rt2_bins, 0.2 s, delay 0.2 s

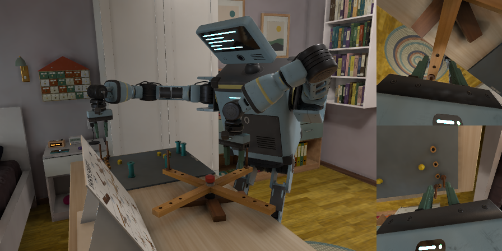R 480 -608 157, -1 -1 -100, 86 -51 -1, 30. L 404 48 102, -1 0 -100, -18 -98 0, 52. Base. Camera 1341 469 482, -81 -54 -22, -55 84 -3

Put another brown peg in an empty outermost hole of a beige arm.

0 127 126 127 128 128 128 186 128 128 128 128 128 128 135 128 128 128
